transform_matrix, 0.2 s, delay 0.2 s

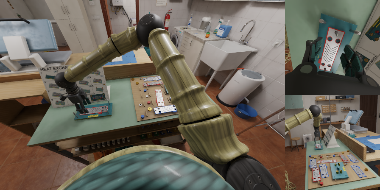R 638 215 65, 0 -2 -100, 98 -19 0, 65. Base. Head -19 46. Camera 127 -26 597, 66 -23 -71, -33 -94 0
matrix: 0.194 0.981 -0.003 0.638 0.981 -0.194 -0.016 0.215 -0.017 0.001 -1.000 0.065; gripper: 0.065
base: 0.000 0.000 0.000
head: -0.337 0.796

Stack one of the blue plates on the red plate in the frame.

matrix: 0.543 0.840 -0.004 0.616 0.839 -0.543 -0.015 0.146 -0.015 0.005 -1.000 0.125
